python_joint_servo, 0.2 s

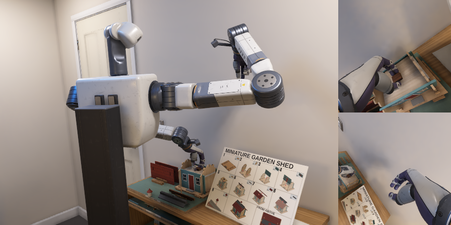R joints 86 96 -40 120 98 -96 27, 364 -424 588, 0 0 -100, 100 0 0, 14, tips 15 32 124, 23 61 126, 6 61 125, -10 40 66, -21 39 59. L joints 60 -1 -98 84 25 -67 75, 472 -172 130, -1 -1 -100, -91 41 1, 25, tips 15 -27 125, 24 -67 125, 6 -67 125, -10 -43 56, -22 -42 51. Torso joints 920. Base. Camera -943 -630 668, 91 39 -15, 38 -92 -7
right.servo_j([1.504, 1.676, -0.694, 2.103, 1.718, -1.679, 0.471])
right.gripper.move(0.014)
right.move_thumb(0.015, 0.032, 0.124)
right.move_index(0.023, 0.061, 0.126)
right.move_middle(0.006, 0.061, 0.125)
right.move_ring(-0.010, 0.040, 0.066)
right.move_little(-0.021, 0.039, 0.059)
left.servo_j([1.045, -0.016, -1.704, 1.458, 0.437, -1.169, 1.309])
left.gripper.move(0.025)
left.move_thumb(0.015, -0.027, 0.125)
left.move_index(0.024, -0.067, 0.125)
left.move_middle(0.006, -0.067, 0.125)
left.move_ring(-0.010, -0.043, 0.056)
left.move_little(-0.022, -0.042, 0.051)
torso.move(0.920)
base.move(0.000, 0.000, 0.000)

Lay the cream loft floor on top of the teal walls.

right.servo_j([1.504, 1.677, -0.694, 2.103, 1.718, -1.678, 0.471])
right.move_index(0.023, 0.062, 0.126)
right.move_middle(0.006, 0.062, 0.125)
right.move_ring(-0.010, 0.040, 0.065)
right.move_little(-0.022, 0.039, 0.059)
left.servo_j([1.045, -0.016, -1.704, 1.458, 0.437, -1.170, 1.310])
left.gripper.move(0.034)
left.move_thumb(0.015, -0.022, 0.125)
left.move_index(0.024, -0.071, 0.125)
left.move_middle(0.006, -0.071, 0.125)
left.move_ring(-0.010, -0.041, 0.062)
left.move_little(-0.022, -0.041, 0.054)
